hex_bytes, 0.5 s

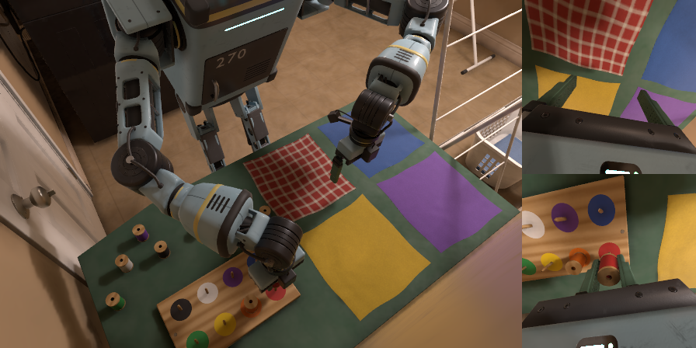R 33 768 253, 0 100 1, 80 -1 60, 29. L 240 722 537, 0 100 0, 82 0 57, 110. Base. Camera 1645, 0 81 58, 100 0 0

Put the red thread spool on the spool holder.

7C1800841800800800C06800800800800800800000800800800
